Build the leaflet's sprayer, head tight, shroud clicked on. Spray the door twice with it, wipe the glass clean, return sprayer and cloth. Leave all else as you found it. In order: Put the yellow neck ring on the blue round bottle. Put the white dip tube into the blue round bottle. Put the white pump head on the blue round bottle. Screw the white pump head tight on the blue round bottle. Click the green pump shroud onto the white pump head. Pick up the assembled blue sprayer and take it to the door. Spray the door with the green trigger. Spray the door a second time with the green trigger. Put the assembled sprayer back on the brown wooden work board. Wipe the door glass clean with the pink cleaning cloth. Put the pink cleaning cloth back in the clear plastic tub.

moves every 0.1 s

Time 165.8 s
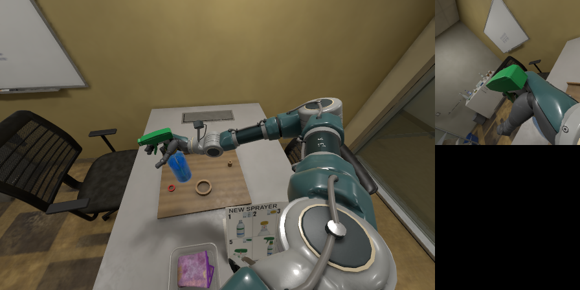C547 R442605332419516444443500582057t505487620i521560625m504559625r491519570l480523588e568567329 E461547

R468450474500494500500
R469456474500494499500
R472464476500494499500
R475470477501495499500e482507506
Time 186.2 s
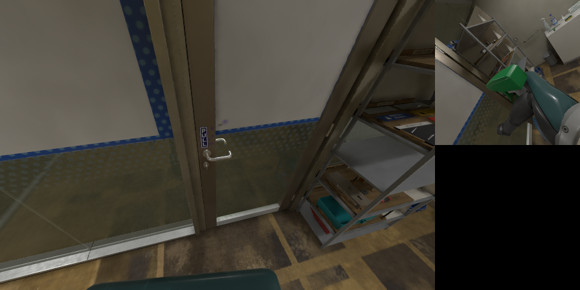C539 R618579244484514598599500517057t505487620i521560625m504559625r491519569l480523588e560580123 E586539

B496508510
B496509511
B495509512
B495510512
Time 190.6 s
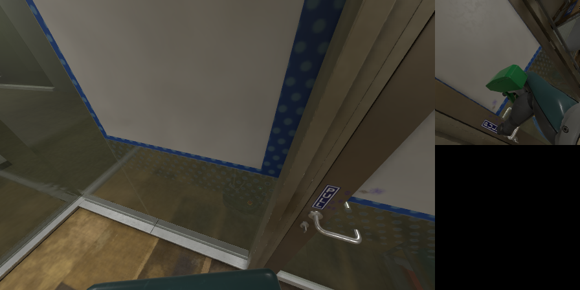C539 R618579243484514598599500517057t505487620i521560625m504559625r491519569l480523588e560580122 E586539

B496509511
B496509510
B496508509
B497507509
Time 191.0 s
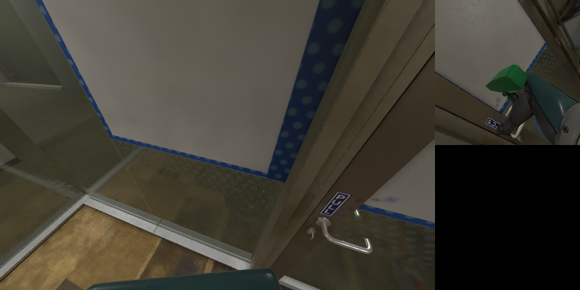C539 R618579243484514598599500517057t505487620i521560625m504559625r491519569l480523588e560580122 E586539

B497506508
B498506507
B498505506
B498504505
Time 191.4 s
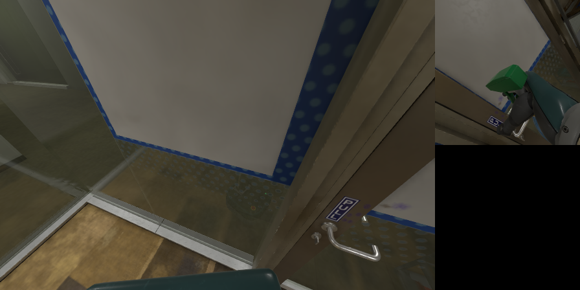C539 R618579243484514598599500517057t505487620i521560625m504559625r491519569l480523588e560580122 E586539

B498503504
hold
B500501501
hold
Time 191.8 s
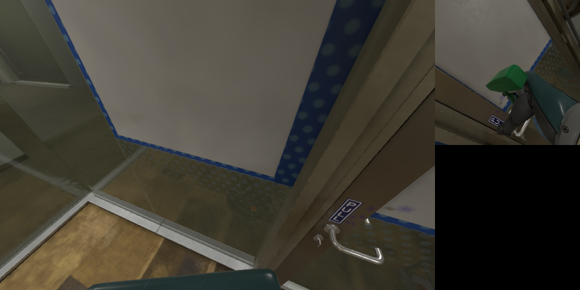C539 R618579243484514598599500517057t505487620i521560625m504559625r491519569l480523588e560580123 E586539

hold
hold
hold
E499500
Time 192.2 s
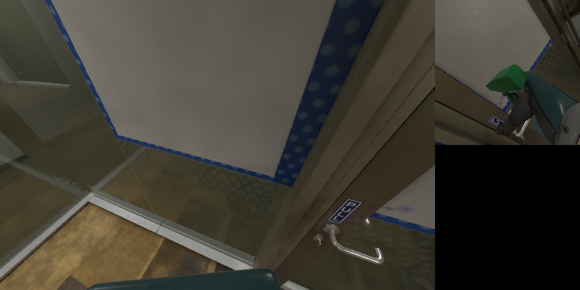C539 R618579243484514598599500517057t505487620i521560625m504559625r491519569l480523588e560580123 E586539

E487501
R498499502 E462504
E428507
E393510
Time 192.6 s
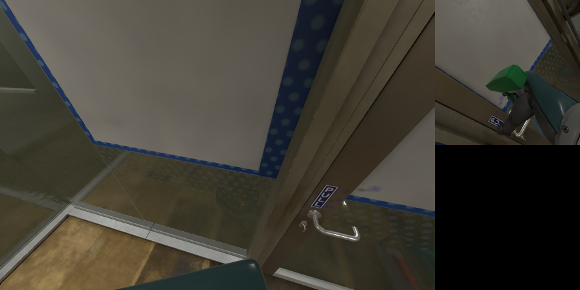C539 R614578263468514594595500533057t505487620i521560625m504559625r491519569l480523588e576579134 E576540

E366513
E348514
E344515
E351514
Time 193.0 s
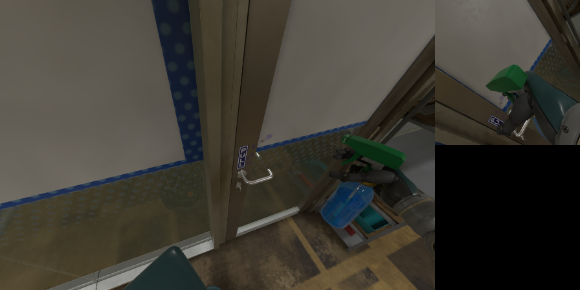C543 R573577321420514559559500581057t505487620i521560625m504559625r491519569l480523588e614578194 E542543

E371512
E401509
E438506
hold
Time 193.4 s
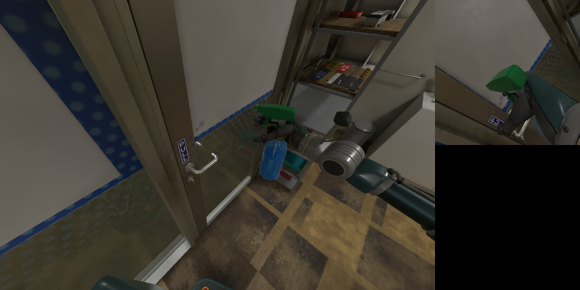C545 R529576342404514522523500597057t505487620i521560625m504559625r491519569l480523588e618577242 E519545

hold
hold
hold
hold
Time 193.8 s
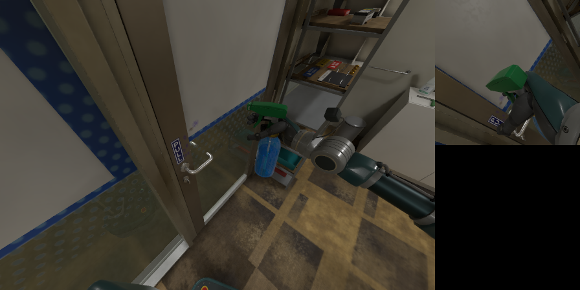C545 R526576343403514520520500598057t505487620i521560625m504559625r491519569l480523588e617577244 E517546

hold
hold
R494509498
R491521498
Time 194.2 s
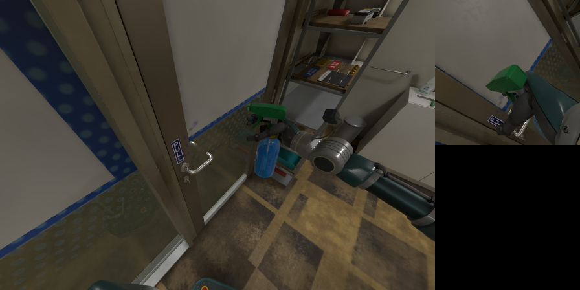C545 R525578343403514520520500598057t505487620i521560625m504559625r491519569l480523588e617578245 E517546

R486538499
R483548500500501499500
R481555500
R481556499
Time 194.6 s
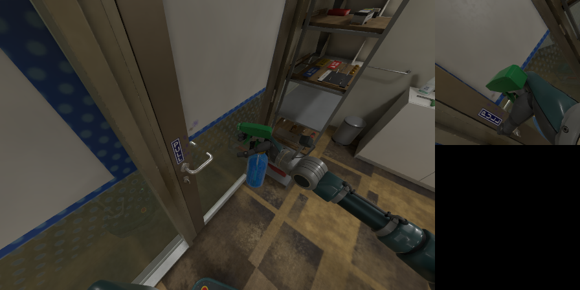C545 R520598343403514521521500598057t505487620i521560625m504559625r491519569l480523588e611593244 E517546

R482556499
R483556499499501499500
R484551500
R485544500
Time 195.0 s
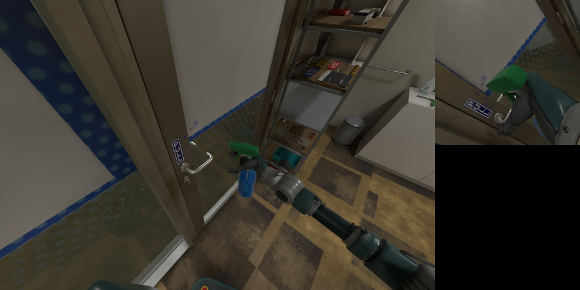C545 R513620343403514521521500598057t505487620i521560625m504559625r491519569l480523588e604606244 E517546

R489530499
R494516499
R498505499
hold
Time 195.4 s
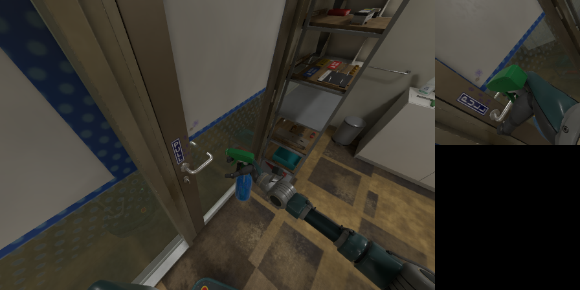C545 R512627343403514521522500598057t505487620i521560625m504559625r491519569l480523588e601610244 E517546

hold
hold
hold
hold
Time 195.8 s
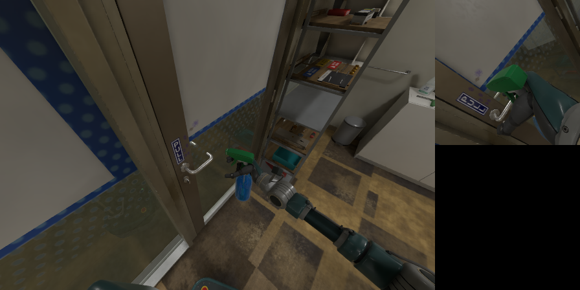C545 R512627343403514521522500598057t505487620i521560625m504559625r491519569l480523588e601610244 E517546

R499498500
hold
hold
R499499499
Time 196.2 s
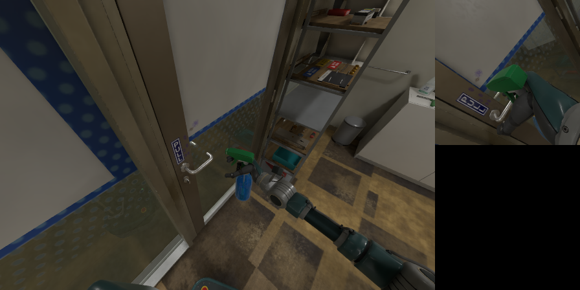C545 R512627343403514521522500598057t505487620i521560625m504559625r491519569l480523588e601610244 E517546

hold
hold
hold
Ri499484493m501484491l501497496
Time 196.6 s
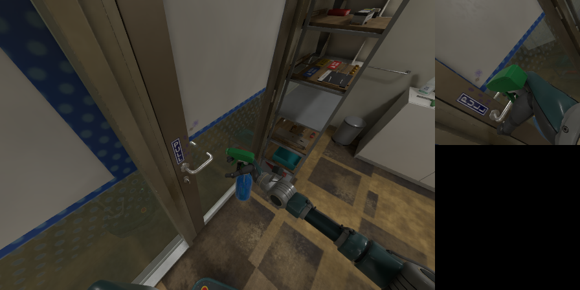C545 R512627343403514521522500598057t505487620i521560625m504559625r491519569l480523588e601610244 E517546

Rl500495494
Ri499486494m501485491l500495493
Ri500494497m501487489l501496494
Rt500501500i500493497m501487489l502497495
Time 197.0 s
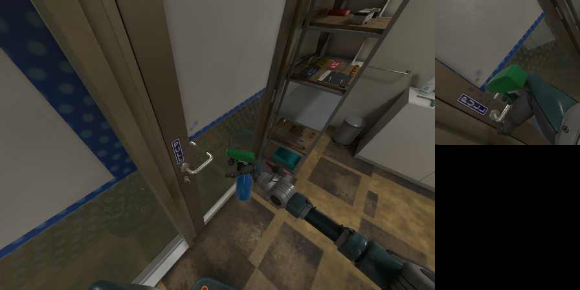C545 R512627343403514521522500598040t505487620i520544618m505542615r491519568l478519583e601610244 E517546

Rt499501500i499493496m501490491l502497495
Ri499494496m500495496
Ri499497498m500498498r499503494l502498496
hold
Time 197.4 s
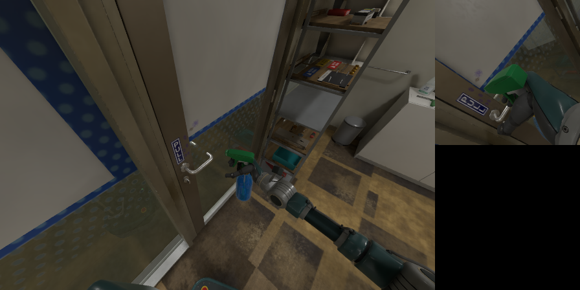C545 R512627343403514521522500598036t505488620i520540616m505538612r491519568l479519581e601610244 E517546

hold
hold
Ri500497496m500494492l500497495
Rl499497494
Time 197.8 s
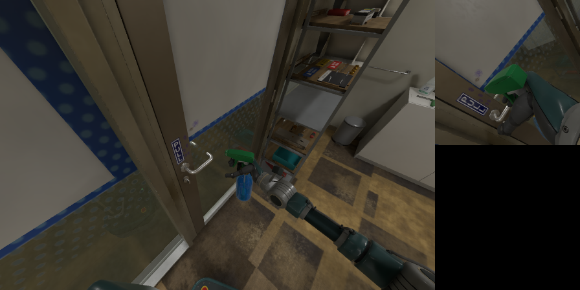C545 R512627343403514521522500598035t504488620i520539614m505537610r491519568l478518580e601610244 E517546

Rl500497494
Ri500499499
Rt500501500i500499499m500496496l502498495
Ri500499498
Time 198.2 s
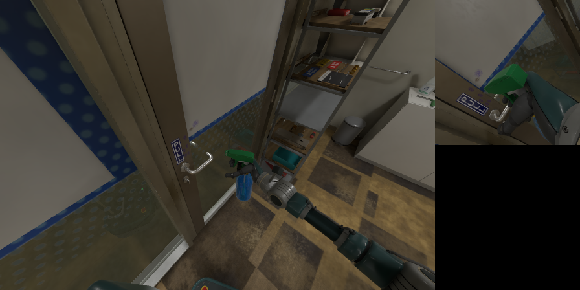C545 R512627343403514521522500598034t504488620i520539613m505537609r491519568l478518578e601610244 E517546

Rr499503493
hold
hold
Ri499495494m500495492
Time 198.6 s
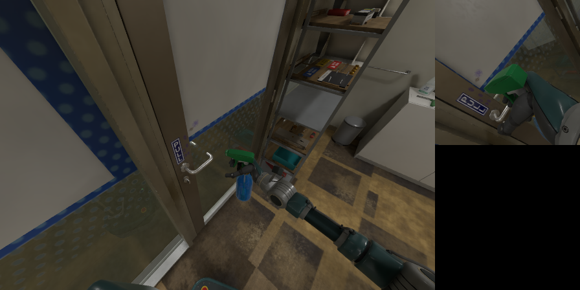C545 R512627343403514521522500598034t505489620i520538612m505537609r491519568l478518577e601610244 E517546

Rm500494491
hold
Ri500498498m500495494
Ri500499499l501498496
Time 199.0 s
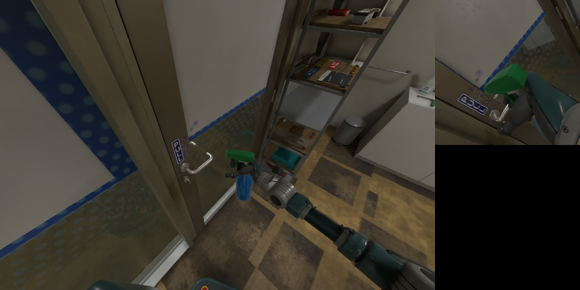C545 R512627343403514521522500598031t505489620i520536608m505535606r491518568l478518577e601610244 E517546

Rl500497495
Rt499501500m500496496r499503493
hold
hold
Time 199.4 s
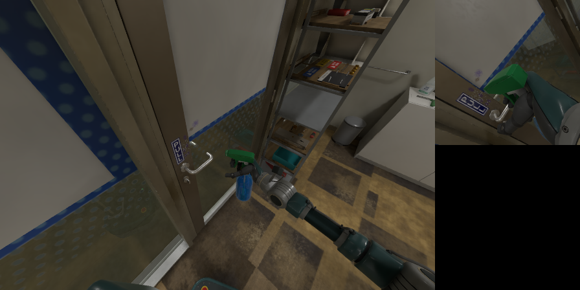C545 R512627343403514521522500598031t505489620i520536608m505535606r491518568l477517576e601610244 E517546

hold
Ri501504506m500510510
Ri501506506m500513511
Ri501507506m500514511
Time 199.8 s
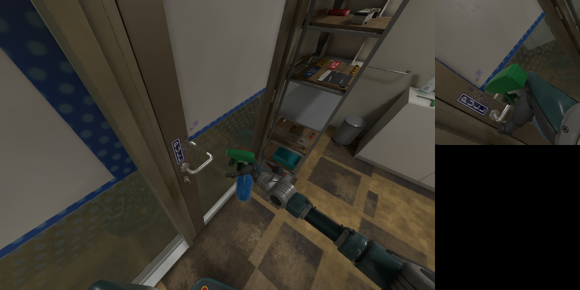C545 R512627343403514521522500598039t505489620i521542614m505545616r491518568l477517576e601610244 E517546

Ri501506505m499514509l501498497
Ri499502503m499507506
Ri499500502m500499503
hold
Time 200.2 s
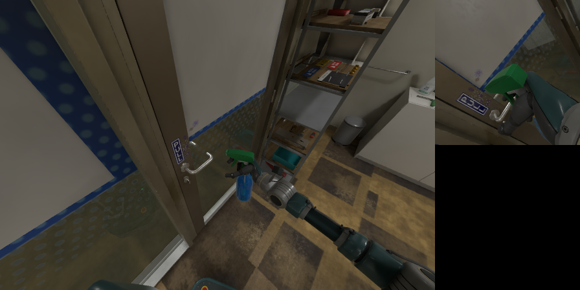C545 R512627343403514521522500598045t504489620i520545618m504554623r491518568l477517576e601610244 E517546

hold
hold
hold
R499498501500502499500
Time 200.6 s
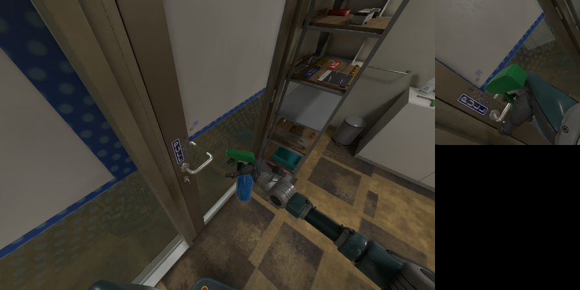C545 R512627344403514522522500598043t504489620i520545618m505550623r491518568l477517576e601610244 E517546

R501497503500504499500
R501496505500506499500
R503496507499507498500
R503497505499505499500
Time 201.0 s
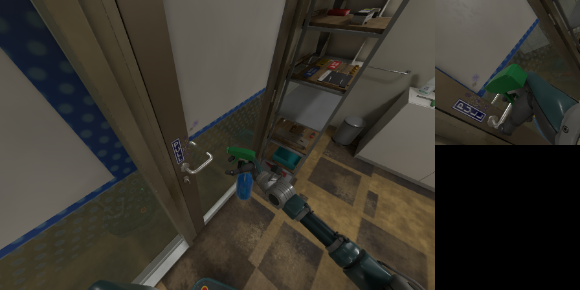C545 R513626346405514529530500596043t504489620i520545618m505550623r491518568l477517576e596618240 E517546

R502498503499503499500
hold
hold
hold
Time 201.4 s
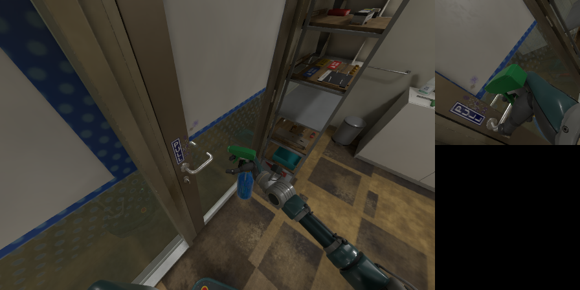C545 R514626347406514531531500595042t504489620i520544618m505550623r491518568l477517576e594620239 E517546

hold
hold
Ri500497498m500492493
Rm500485490
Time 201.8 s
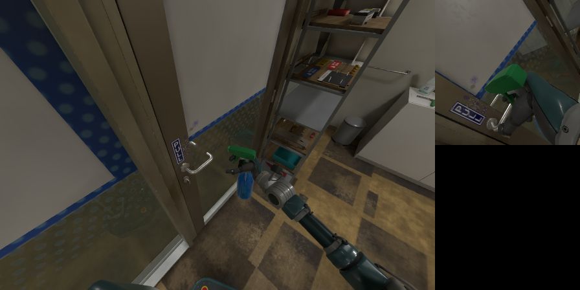C545 R514626347406514531531500595040t504489620i520543617m505545619r491518568l477517576e594620239 E517546

Rm500486489
Ri500496497m500487488
Ri500496497m500487488l501498495
Ri500499499m500488487
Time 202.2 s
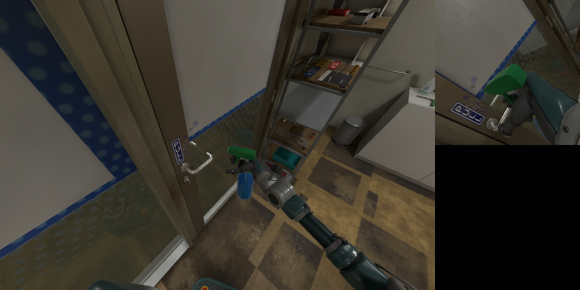C545 R514626347406514531531500595033t504489620i520540615m505536612r491518567l477517576e594620239 E517546

Ri500502501m501489487l501498494
Rm502489487
hold
hold
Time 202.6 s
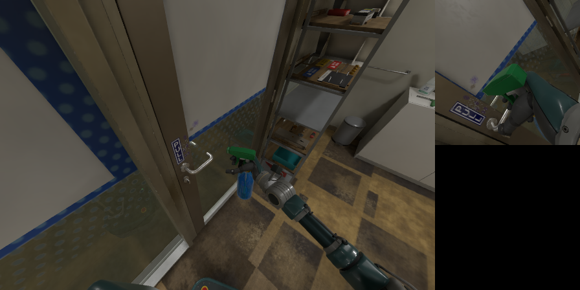C545 R514626347406514531531500595031t504489620i520541615m506530606r491518567l476517573e594620239 E517546

hold
Ri500495495m500502498
Ri500493494m499500495
Ri499493493
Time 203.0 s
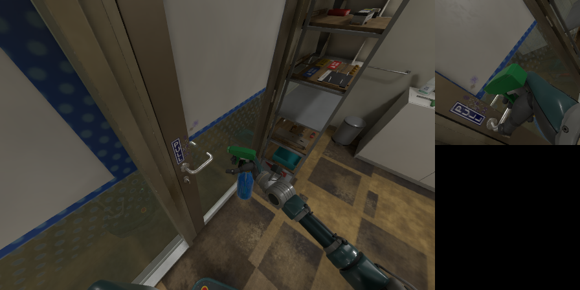C545 R514626347406514531531500595030t504489620i520537611m505533606r491518568l476517573e594620239 E517546

Ri499494493m500496493
Ri498494493
Ri497493491m500498495
Ri497492490
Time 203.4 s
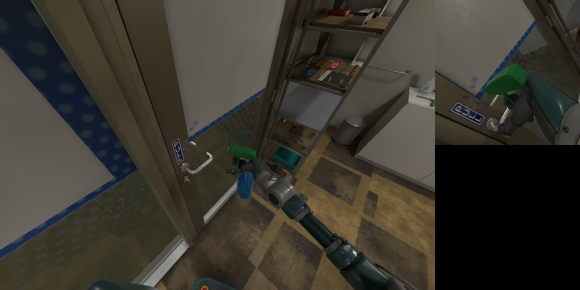C545 R514626347406514531531500595028t504489620i519533606m505532604r491518568l476517573e594620239 E517546

Rt499501500
hold
hold
Ri501499496m500498493
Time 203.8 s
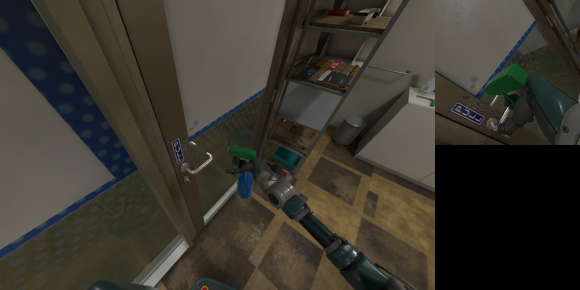C545 R514626347406514531531500595027t505490620i518532603m505531602r491518567l476517573e594620239 E517546

Rm500497493
hold
Ri500498497
Ri500498497m500498495
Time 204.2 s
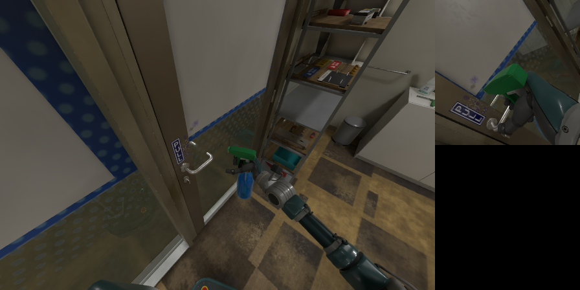C545 R514626347406514531531500595027t505490620i519533601m505531600r491518568l476517573e594620239 E517546

Ri501499497
Ri501499497m500498496
hold
hold
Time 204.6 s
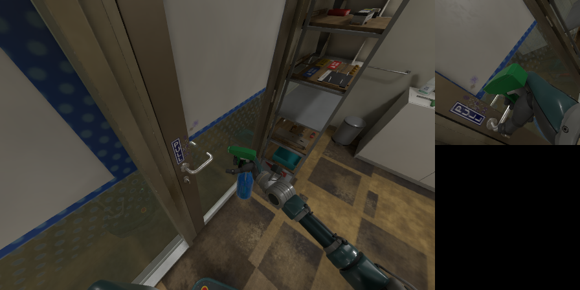C545 R514626347406514531531500595027t504490620i520534601m505531600r491518568l476517573e594620239 E517546

Ri500503506m500509511
Ri500505507m500511512
Ri500506507m500512512
Ri500505506m499514510
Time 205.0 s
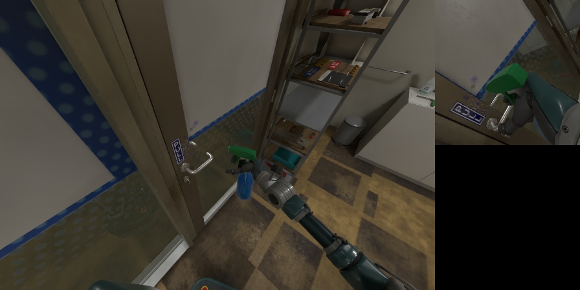C545 R514626347406514531531500595036t504490620i520540610m505543613r491519568l476517573e594620239 E517546

Ri500502504m500511508
Ri500498502m501505506
Rt501500500i500495500m500497502
hold
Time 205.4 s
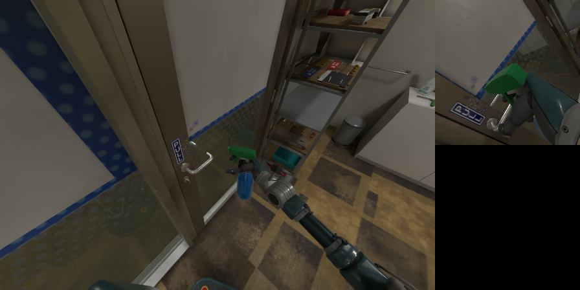C545 R514626347406514531531500595041t503490620i521541614m505550621r491519568l476517573e594620239 E517546

hold
hold
hold
R499492508
